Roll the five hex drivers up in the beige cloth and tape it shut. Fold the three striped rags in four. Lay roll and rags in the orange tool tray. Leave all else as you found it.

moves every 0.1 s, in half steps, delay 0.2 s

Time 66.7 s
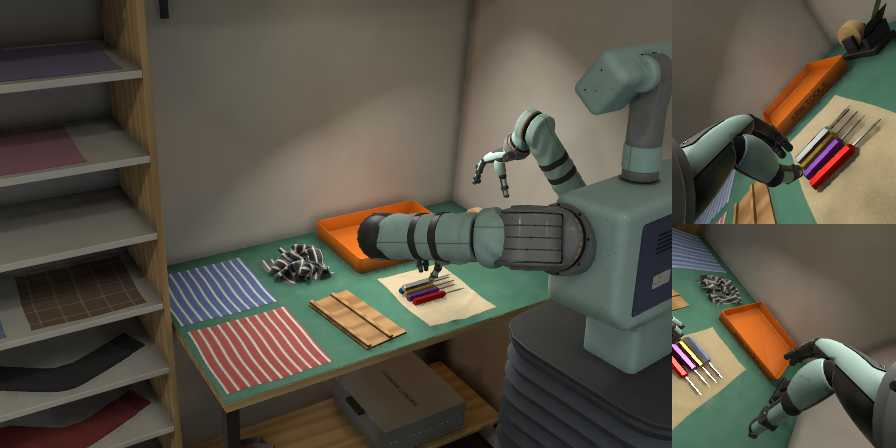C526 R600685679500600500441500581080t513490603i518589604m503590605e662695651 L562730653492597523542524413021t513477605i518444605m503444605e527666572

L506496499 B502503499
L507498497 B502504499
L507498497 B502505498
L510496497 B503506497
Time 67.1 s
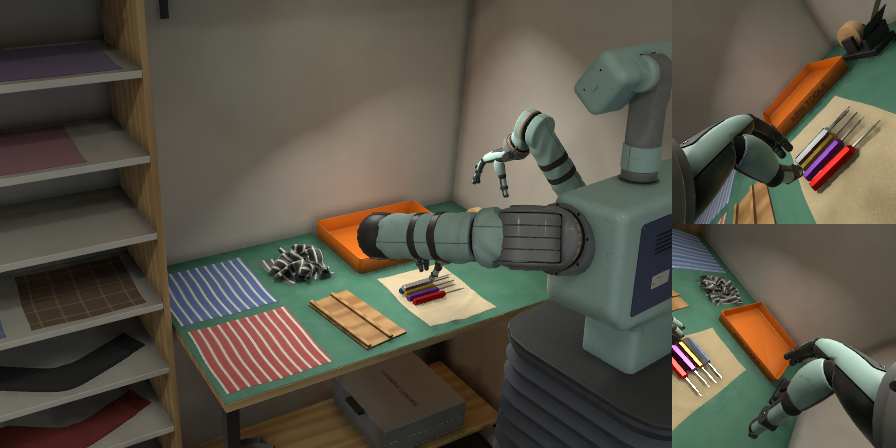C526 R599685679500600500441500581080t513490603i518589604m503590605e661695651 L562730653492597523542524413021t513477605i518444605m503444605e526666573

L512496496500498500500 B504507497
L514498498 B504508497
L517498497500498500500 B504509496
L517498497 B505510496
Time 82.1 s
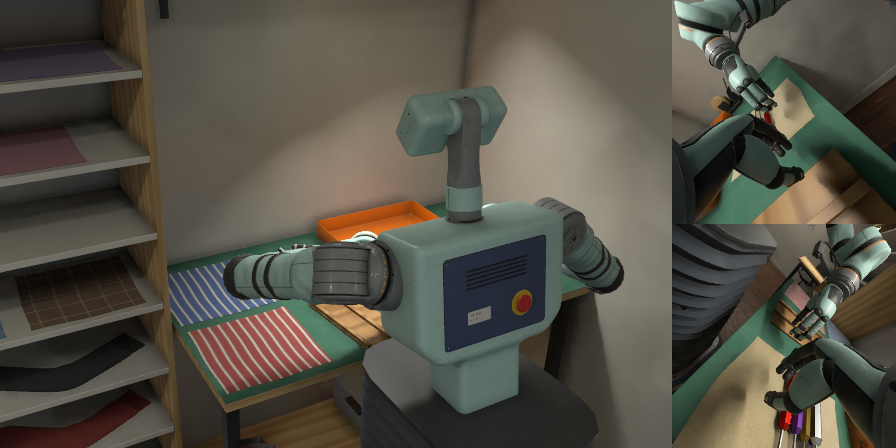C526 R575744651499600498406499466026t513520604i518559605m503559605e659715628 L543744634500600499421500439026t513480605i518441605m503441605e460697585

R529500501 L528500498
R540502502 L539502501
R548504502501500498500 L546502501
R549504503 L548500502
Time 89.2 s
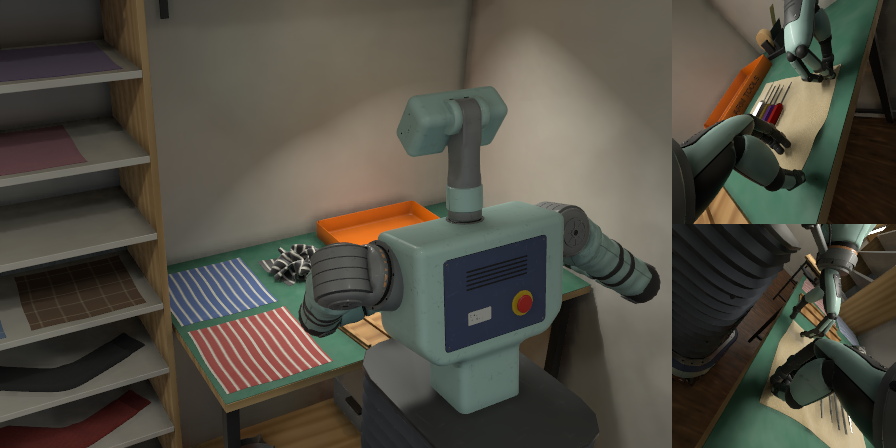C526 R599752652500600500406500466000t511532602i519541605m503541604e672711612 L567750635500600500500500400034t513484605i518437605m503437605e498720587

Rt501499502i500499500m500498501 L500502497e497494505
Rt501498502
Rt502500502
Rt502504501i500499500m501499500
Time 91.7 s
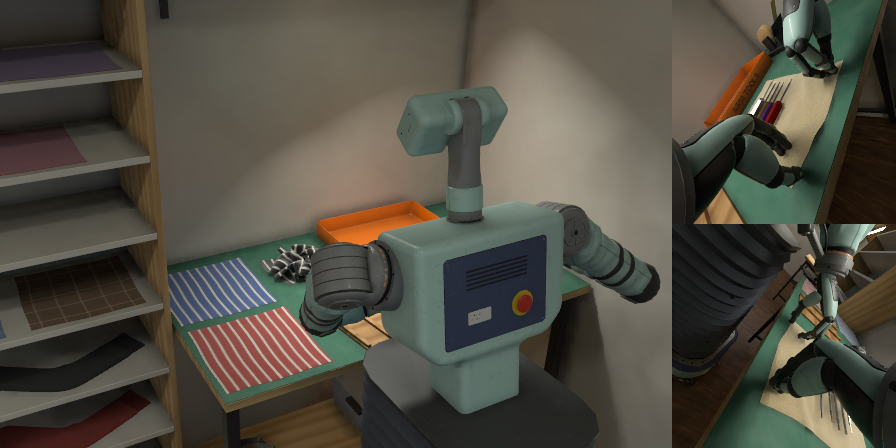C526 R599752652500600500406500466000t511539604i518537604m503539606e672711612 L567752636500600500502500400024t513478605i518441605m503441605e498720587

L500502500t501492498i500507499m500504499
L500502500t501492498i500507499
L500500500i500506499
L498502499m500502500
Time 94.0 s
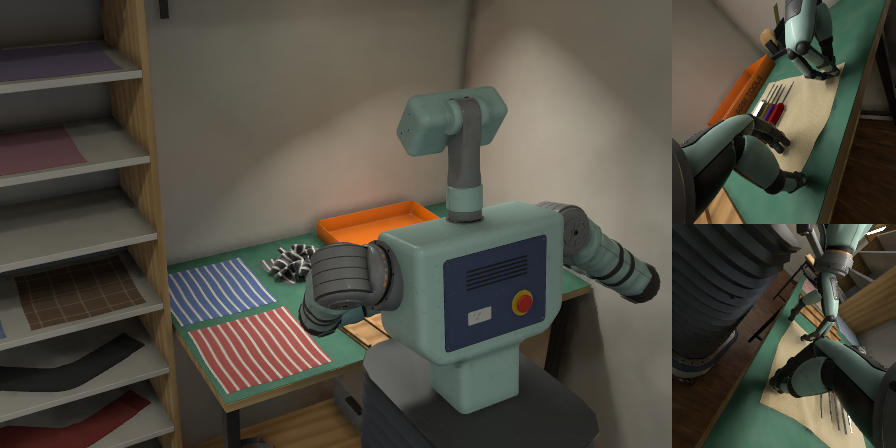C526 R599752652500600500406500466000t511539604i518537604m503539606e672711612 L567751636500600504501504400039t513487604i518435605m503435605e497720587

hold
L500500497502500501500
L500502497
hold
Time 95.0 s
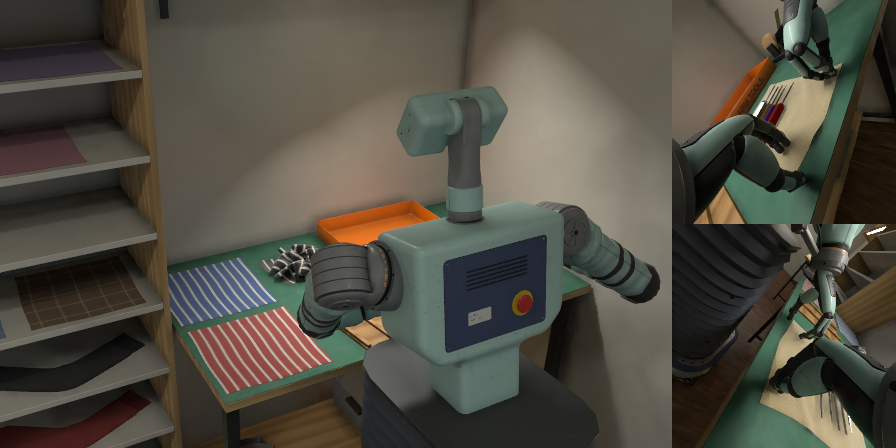C526 R599752652500600500406500466000t511539604i518537604m503539606e672711612 L568751635500600506501506400038t513486605i518435605m503435605e497721586

hold
hold
L498504499
hold
Lt500501500
hold
hold
Lt500501499
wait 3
Lt499500501
hold
L500502497500500500500
L498504499497500500500
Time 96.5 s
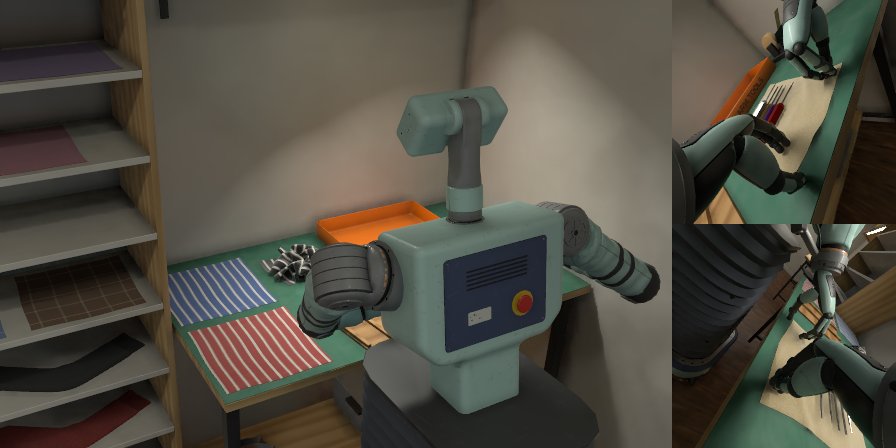C526 R599752652500600500406500466000t511539604i518537604m503539606e672711612 L568751635500600506501506400038t513486604i518435605m503435605e497721586

L498504499497500500500
hold
hold
hold
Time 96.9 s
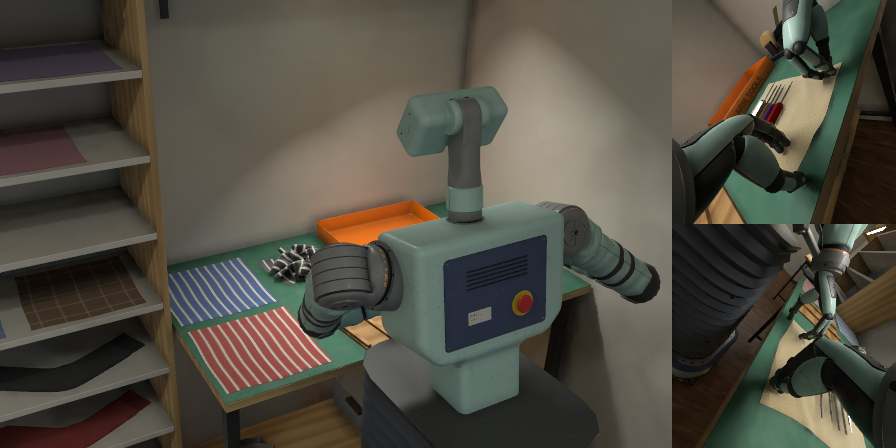C526 R599752652500600500406500466000t511539604i518537604m503539606e672711612 L568752635500600504501504400038t513486604i518435605m503435605e497721587

hold
L498506499
Lt500501501
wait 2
Lt500497500i500504500m500504500
L498504499t500495500i500505500m500505500
Li500505500m500505500
L499504502t500494500i500505500m500505500
L498504503i500505500m500505500
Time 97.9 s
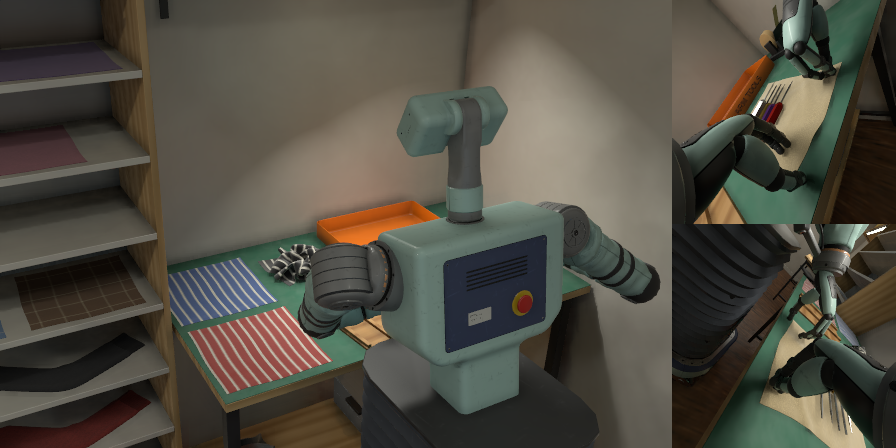C526 R599752652500600500406500466000t511539604i518537604m503539606e672711612 L568751635500600504501504400034t513485605i518439605m503439605e497721587

L498504503t500493499
L499504504t500491499
L498502506t500492499i500502500
Lt501487498i500504499m500501499
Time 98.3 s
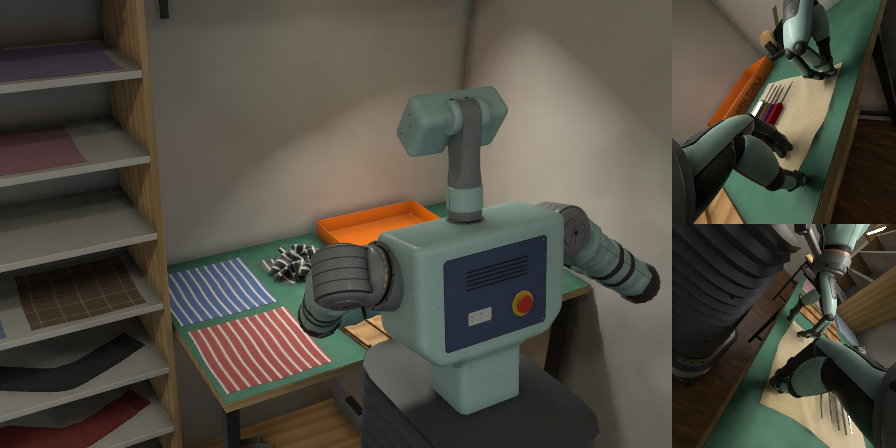C526 R599752652500600500406500466000t511539604i518537604m503539606e672711612 L568751636500600504501504400030t513487605i518444605m503444605e497720587

L498504503i500504499m500502499
L499504504
L499502504m500501500
Lt501491498
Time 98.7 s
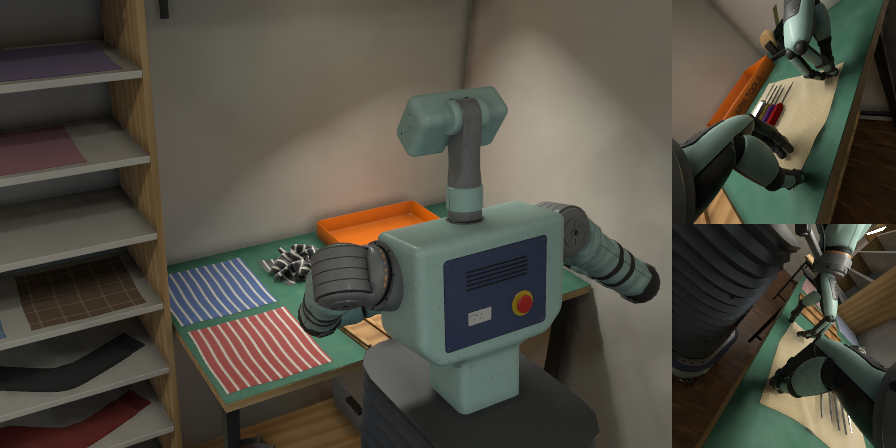C526 R599752652500600500406500466000t511539604i518537604m503539606e672711612 L567752636500600504501504400023t513483605i518448605m503446604e497720587

Li500501500m500501500
L499502502t500493499
Li500501500
hold
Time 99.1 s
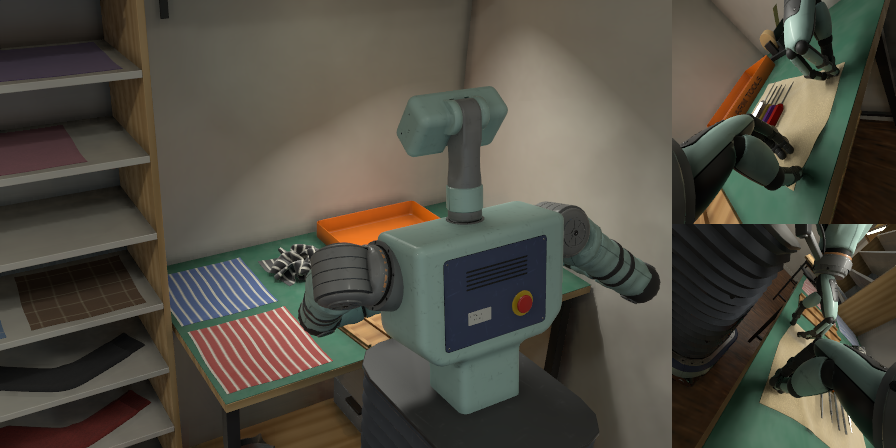C526 R599752652500600500406500466000t511539604i518537604m503539606e672711612 L568752637500600504501504400017t513478604i518449605m503447604e497720587

Li500501500
Lt500497500
Li500499500
hold
Lt500497500
Lt500498500m500500501
Lt500499500
hold
Li500500501
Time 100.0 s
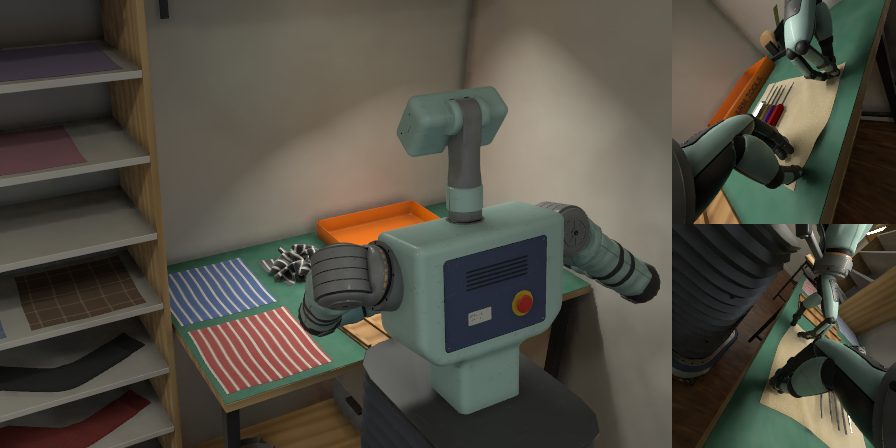C526 R599752652500600500406500466000t511539604i518537604m503539606e672711612 L568752637500600504501504400017t513478604i518449605m503448605e497720587

hold
hold
Lm500501500
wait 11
Lt500498500i500501500
Lt500493499i500503499m500502500
L499502502t501489498i500506498m500503499
L498502503m500503499
L498500506t501489498i500504499m500503499
L499500504t500493498
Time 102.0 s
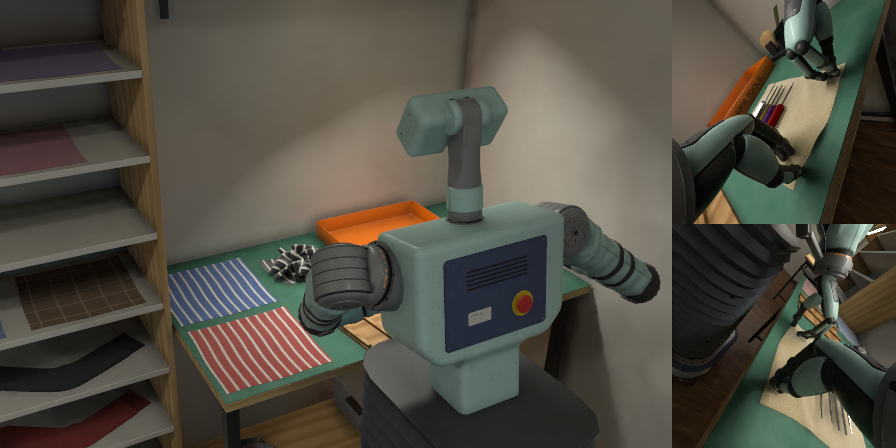C526 R599752652500600500406500466000t511539604i518537604m503539606e672711612 L568752637500600504501504400011t513475604i518453604m503450605e498720587

L500500503500500500500t500495499i500502500m500502500
L499498502m500502500
L499500502
L499500504t500499500
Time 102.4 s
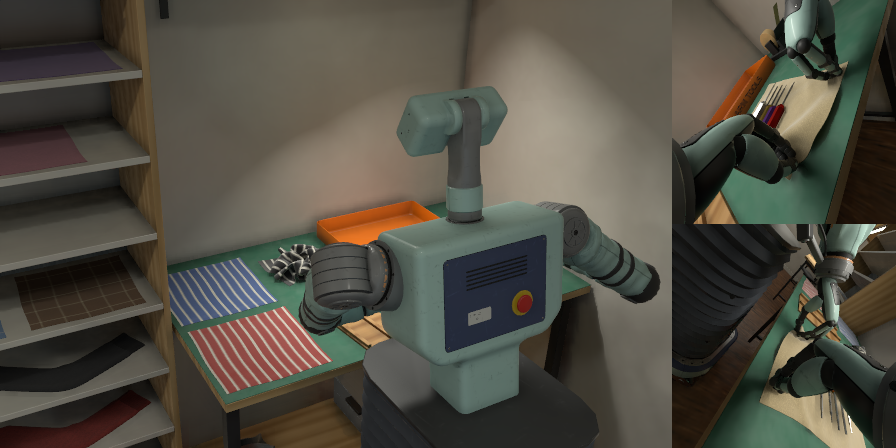C526 R599752652500600500406500466000t511539604i518537604m503539606e672711612 L567752639500600504501504400000t513467603i518456604m504453604e498719588

L499502504t500501500
Li500499501m500500501
Lt500501501i500498501m500499501
Lt500502501
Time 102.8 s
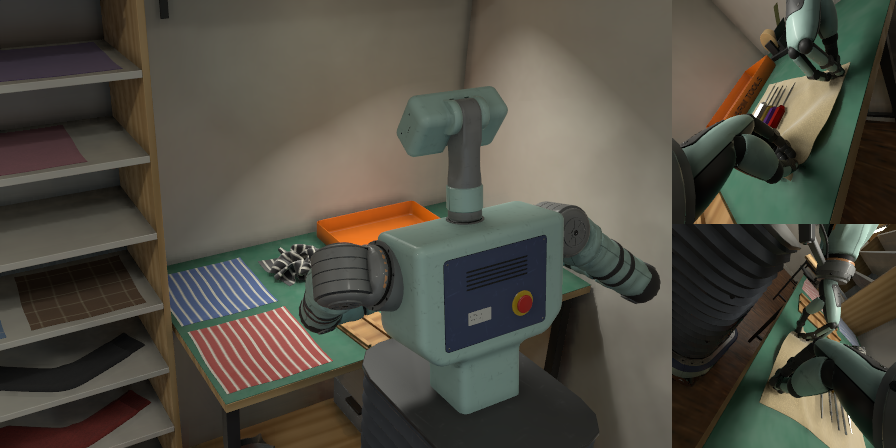C526 R599752652500600500406500466000t511539604i518537604m503539606e672711612 L568752640500600504501504400001t513469603i518456604m504454604e498719588

L498502499
hold
hold
Li500499501
hold
Lt500502501
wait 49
R498494499 L498500499
R498490499t504517491i498491495m501496496 L498498499t500505501i500495501m500496501
R501486498t502493500i501509501m499516502 L500492497t499515502i500483502m500486502
R500484497500502500500t502476502i502530503m499530501 L498486496t499523501i500475501m500480501
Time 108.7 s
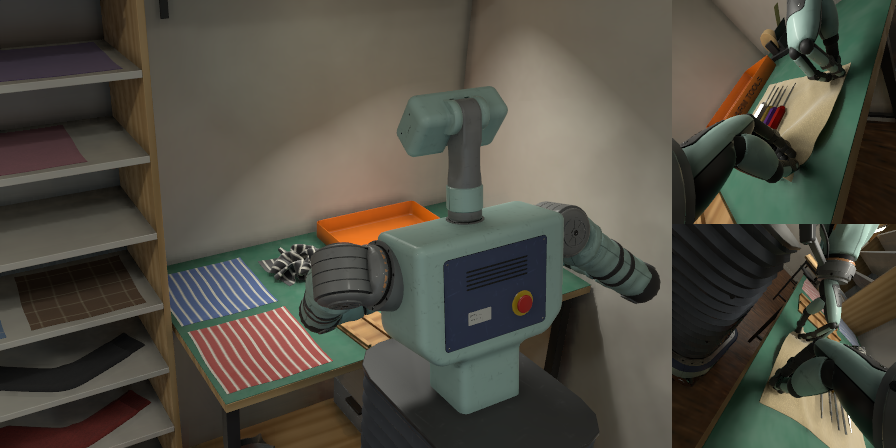C526 R599751652500600500406500466000t511539604i518537604m503539606e672711612 L567752640500600504501504400002t513469604i518456605m504453605e498719588

R500484497500508500500t502471502i501530501m500528500 L498484496t500521500i500481500m500479500
R498486499500512500500t501472501i499524500m500516499 L500486497500498500500i500486499m500485499
R498490499500518500500t500484499i498513498m500510498 L500490497
R497494500502526501500 L500494497500498500500
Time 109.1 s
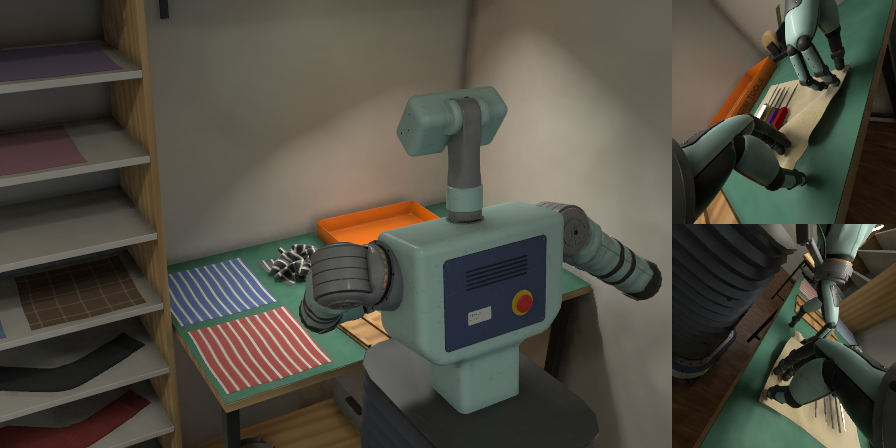C526 R599748652500600500405500470036t513517606i520565606m503567606e673709612 L567750640500600504501504400047t513491605i518432606m503432606e498719588

R497496500502528501500 Li500498499
R498496499500528500500i500501500 L498494496500498500500
R496496499499528502500e497514476
R496496499500528503500 L501496496500498500500
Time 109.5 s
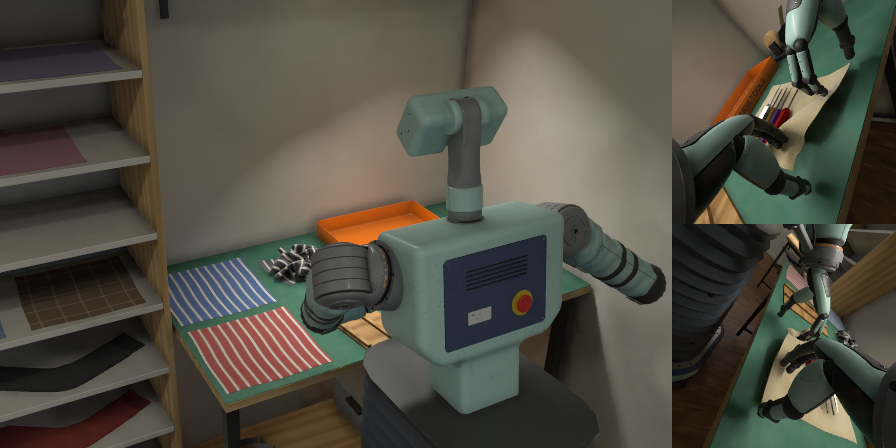C526 R599748652500600500401500486055t513506605i518574605m503573605e674710609 L567749640500600504502504400056t513495605i518427606m503426606e499719588

R497496500502528501500 L501496496
R497496500500530500500 L500496497500498500500
R497494500500530500500 L498494496
R498494499500528500500e492516477 L498494496500498500500
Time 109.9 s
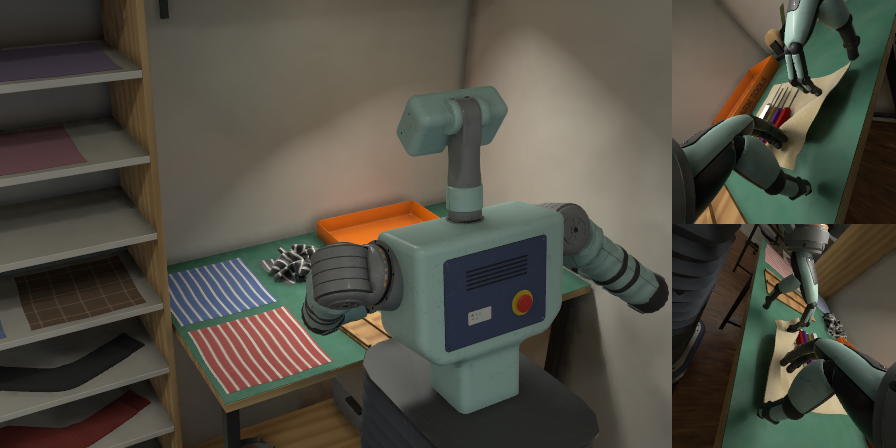C526 R598747653499600500401499510056t513505604i518574605m503574605e674713602 L567748639500600504504504400056t513495605i518427605m503426606e499720588

R497496498502528501500 Le500494507
R496496499502528501500 L500496497500498500500e496488512
R497496500502528501500 Le495486514
R497496500500528500500 L498496496498498499500
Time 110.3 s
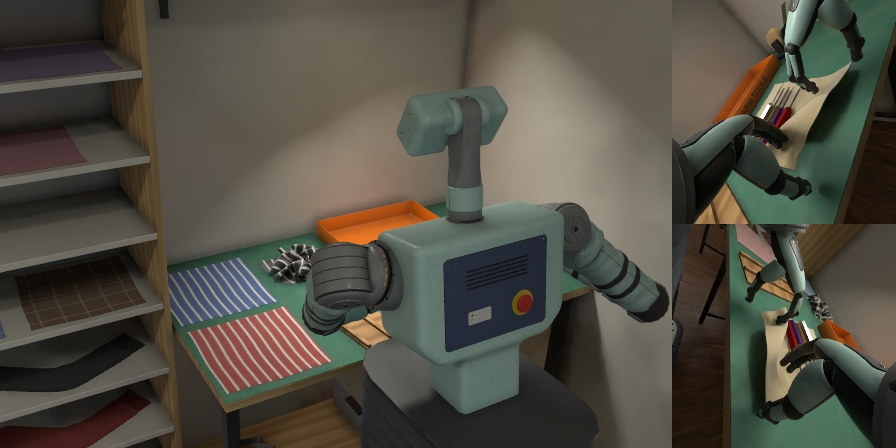C526 R598747653498600500405498532056t513505604i518574605m503574605e672716597 L567748639500600503505503400056t513495605i518427605m503426606e499719589

R497496500500528500500 L498494496e498494506
R497494498502526501500 L500494497500498500500
R497496498501520498500
R498496499500512500500
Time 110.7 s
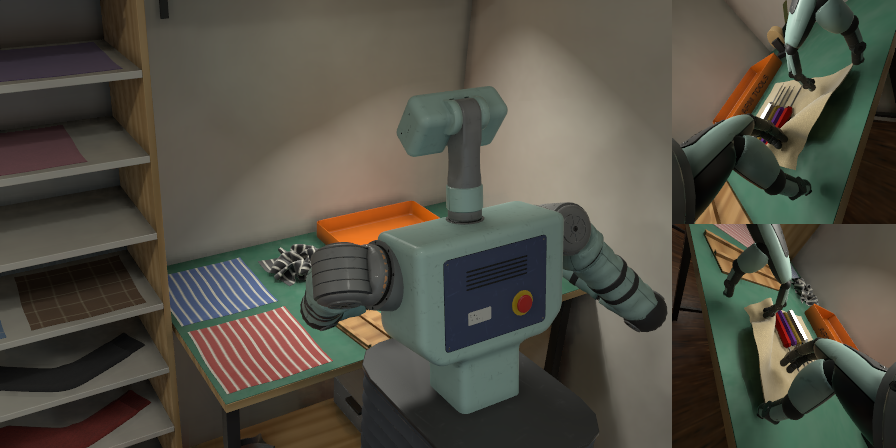C526 R597747654498600501415498552056t513505604i518574605m503574605e670719593 L567747639500600503507503400056t513495605i518427605m503426606e498717590

R498496499500506500500
hold
hold
hold
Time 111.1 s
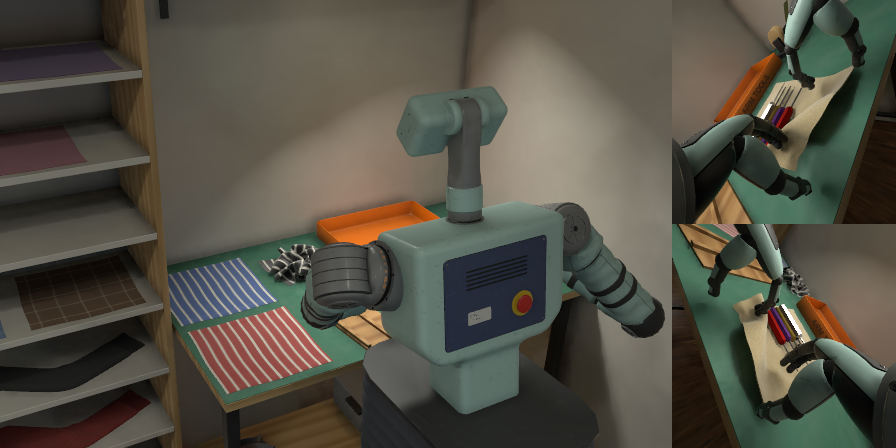C526 R597747654498600501419498559056t513505604i518574605m503574605e669720593 L567747639500600503507503400056t513495605i518427605m503426606e499717590

R501498496503502502500t500505500i500494500m500495500
R502500494507504507500
R500504490511508513500t500505500i500494500m500495500
R499506487511512515500i500498500m500499500 L498496496
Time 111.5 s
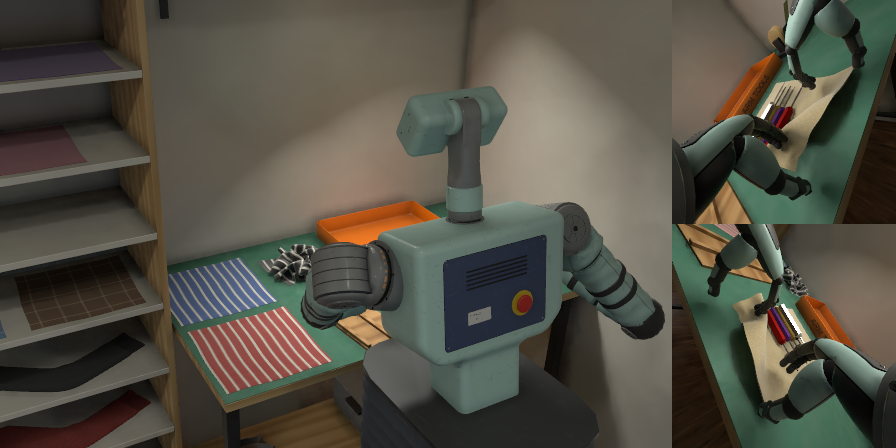C526 R597747654496600503420495560049t513508604i518570605m503570605e668721589 L567747639500600503507503400056t513495605i518427605m503426606e499717590

R499506487513512516500t500511499i500493500m500497500
R498506489516512516500t500501500i500499500m501500500
R496504495512510514500t500508499i500494499m500496499
R494502498509506509500t500497500i500502500m500499500
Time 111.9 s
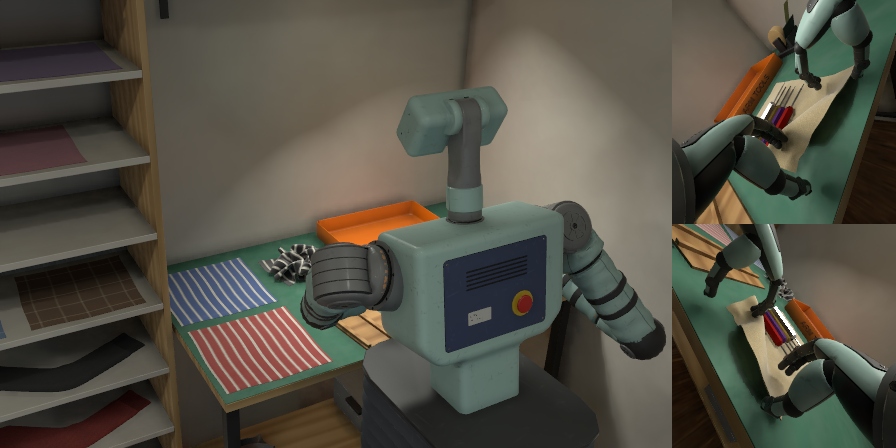C526 R597749652486598512426481565039t513515604i518565605m503568605e664724577 L567747639500600503507503400056t513495605i518427605m503426606e498717590

R493500503t500497500
R492496504502502501500
R492496504
hold
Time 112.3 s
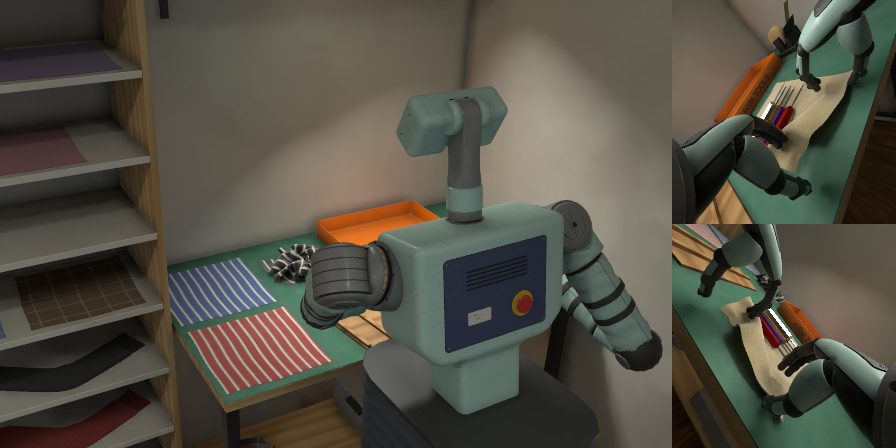C526 R595749653481597518431474567040t513513604i518566605m503567605e660726570 L567747639500600503507503400056t513495605i518427605m503426606e498717590

R498496499
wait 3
R500498497
R502498494
R506498492
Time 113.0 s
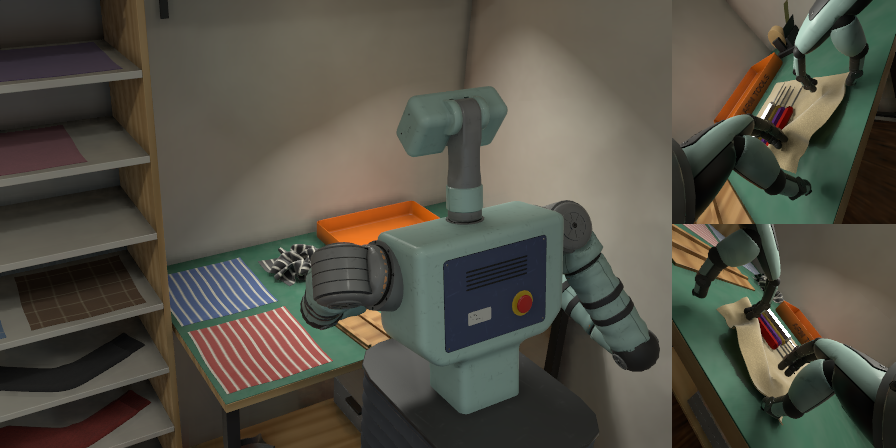C526 R595749653481596518431474567041t513512604i518566605m503567605e659726571 L567747639500600503507503400056t513495605i518427605m503426606e498717590

R507498490
R505498489
R504498488e496498488
R501498488
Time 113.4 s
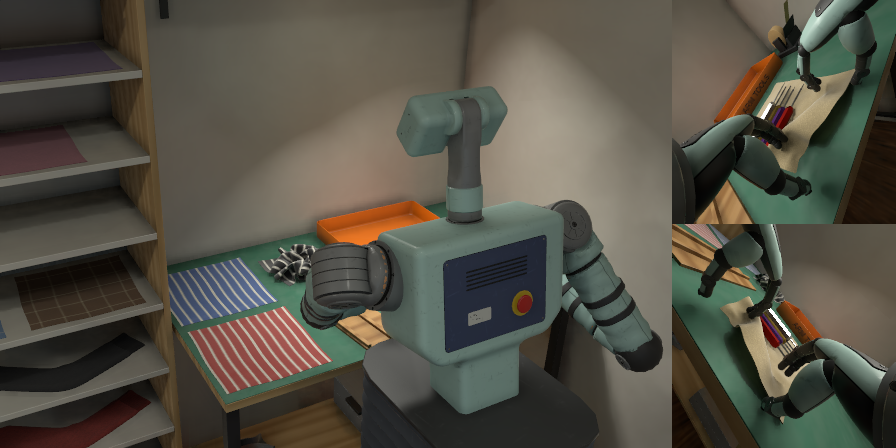C526 R596749652481596518431474567041t513512604i518566605m503567605e660725569 L567747639500600503507503400056t513495605i518427605m503426606e498717590

R498498489
R495498489
R493498490
R494498491
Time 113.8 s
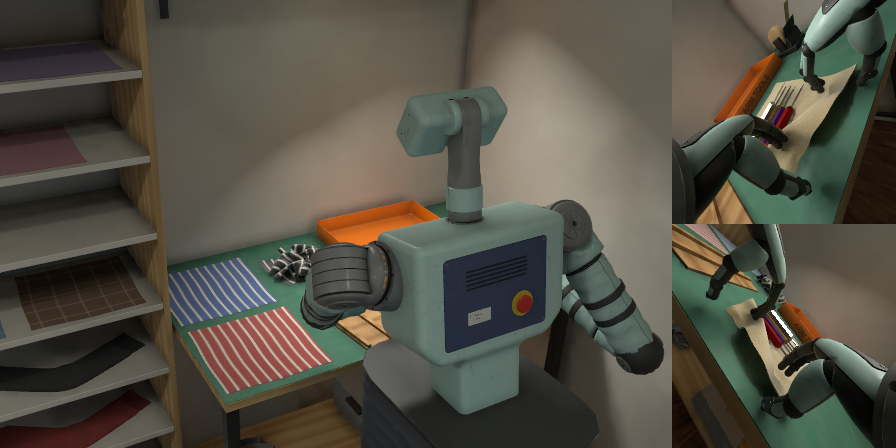C526 R596750650481596518431474567041t513512604i518566605m503567605e659725566 L567747639500600503507503400056t513495605i518427605m503426606e498717590

R496496492
hold
hold
hold
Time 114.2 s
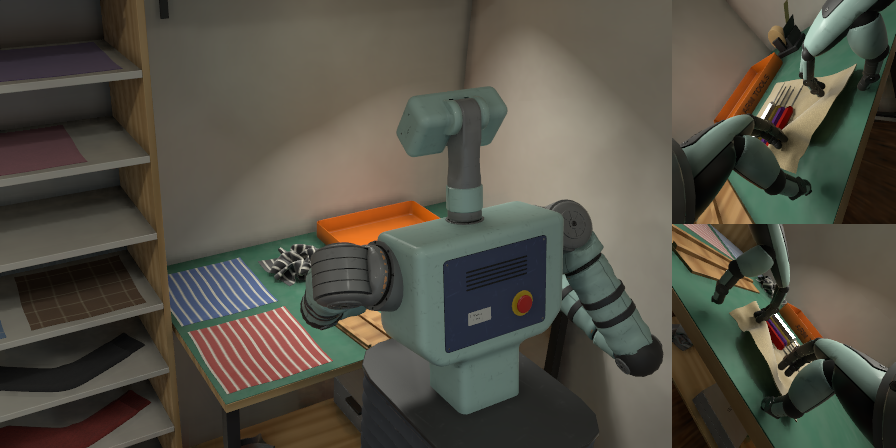C526 R595750649481596518431474567041t513512604i518566605m503567605e658725565 L567747639500600503507503400056t513495605i518427605m503426606e499717590

R497498500
R496498502
R492496504
R491496506
R490498507
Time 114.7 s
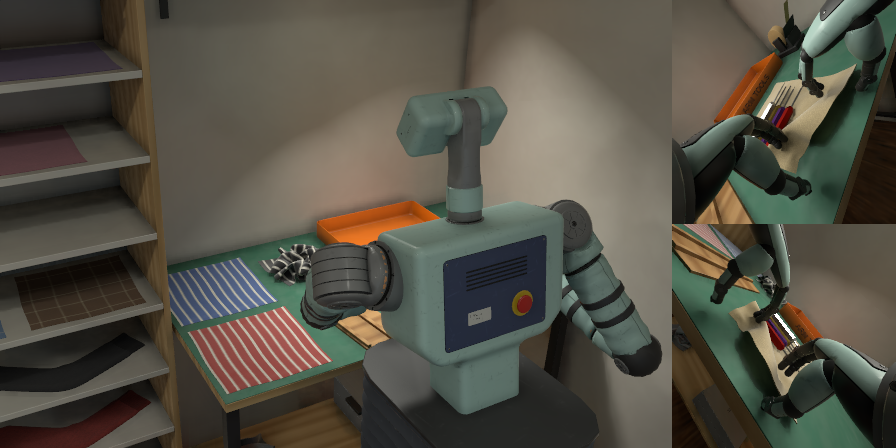C526 R594750649481596518431474567041t513512604i518566605m503567605e658726566 L567747639500600503507503400056t513495605i518427605m503426606e499717590

R490498507
R490496507
R491496506
R494498505
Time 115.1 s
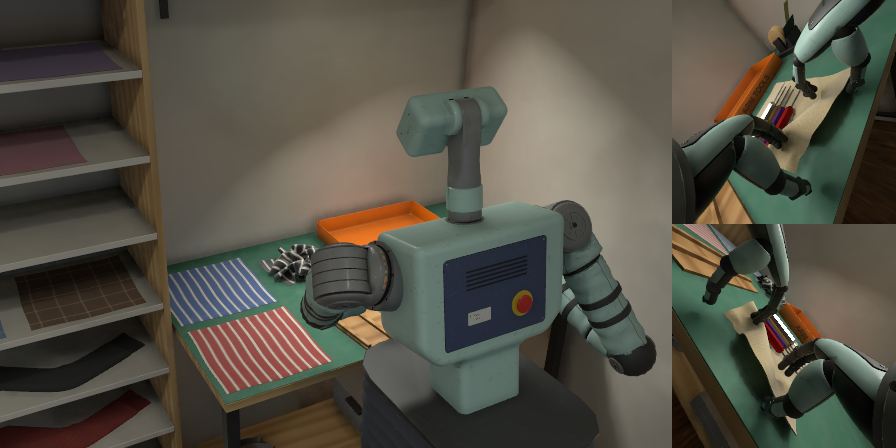C526 R592750652481597518431474567041t513512604i518566605m503567605e656728569 L567747639500600503507503400056t513495605i518427605m503426606e499717590

R496498502
hold
R498496499
hold
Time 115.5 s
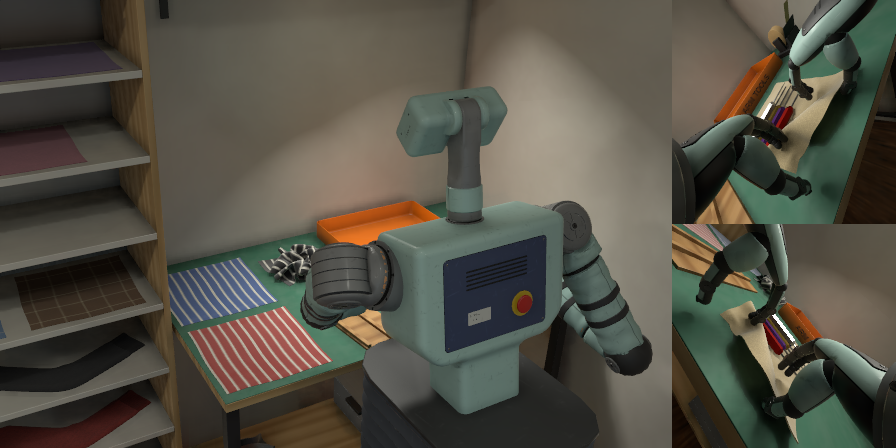C526 R591750653481596518431474567041t513512604i518566605m503567605e656729571 L567747639500600503507503400056t513495605i518427605m503426606e499717590

hold
R500496497t500503500i500497500m500498500
R501494496t500505500i500495500m500495500
Ri500495500
R502496497t500504500i500495500m500495500
R502494497t500504500i500496500m500495500
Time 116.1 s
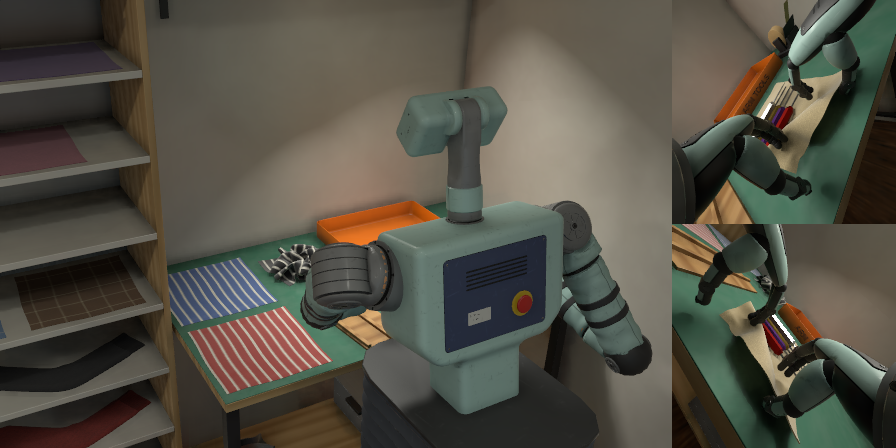C526 R591750652481596518431474567035t513515604i518563605m503564605e656729571 L567747639500600503507503400056t513495605i518427605m503426606e499717590

R501494496i500496500m500495500
R501496496t500503500i500495500m500495500
R501494496t500503500m500495500
Rt500504500i500495500m500495500
